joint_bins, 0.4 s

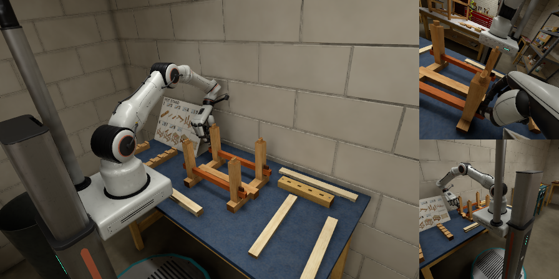R joints -15 60 61 -138 -123 65, 599 99 140, -2 -25 -97, -100 4 1, 0, tips 30 58 176, 32 81 176, 8 50 103, -13 47 96, -28 47 88. Torso joints 588. Base. Camera -236 -784 804, 61 64 -47, 68 -72 -10

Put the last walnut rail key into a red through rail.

128 132 127 126 132 126 0 128 128 128 128 128 128 128 128 128 128 128 128 128 128 128 128 128 128 128
